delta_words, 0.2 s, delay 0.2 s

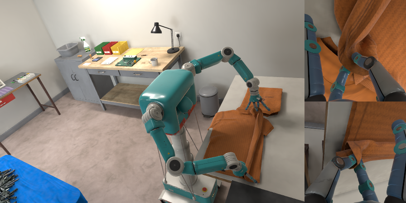R 273 1150 830, 40 89 24, 75 -47 46, 0, tips 0 -2 123, 75 0 122, 0 4 127, -75 0 122. L 543 1129 1344, 6 96 -28, -64 -17 -74, 0, tips 0 1 124, 83 0 119, 0 -11 126, -83 0 119. Base. Camera 2000, -13 54 83, 97 23 0

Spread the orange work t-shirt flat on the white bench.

R left 5 up 4 away 3t500530473i501500500m500451452r500500500 L left 5 up 2 away 2 tipaway 0t500468471i502500498m500544456r499500498 B500500500
